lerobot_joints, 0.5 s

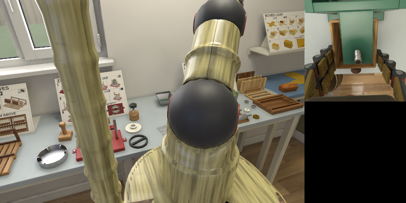R joints 34 53 22 69 0 36 -39, 607 -383 64, 0 0 -100, 9 -100 0, 72. Torso joints 415. Base. Camera -240 148 690, 86 -17 -48, -22 -98 -4
{"j1.pos": 33.7, "j2.pos": 52.6, "j3.pos": 21.9, "j4.pos": 68.6, "j5.pos": 0.4, "j6.pos": 36.4, "j7.pos": -39.2, "grip.pos": 55, "t1.pos": 415.3, "forward.pos": 0.0, "left.pos": 0.0, "turn_left.pos": 0.0}

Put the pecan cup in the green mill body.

{"j1.pos": 33.7, "j2.pos": 54.3, "j3.pos": 21.5, "j4.pos": 66.9, "j5.pos": 0.4, "j6.pos": 36.8, "j7.pos": -39.1, "grip.pos": 47, "t1.pos": 415.3, "forward.pos": 0.0, "left.pos": 0.0, "turn_left.pos": 0.0}
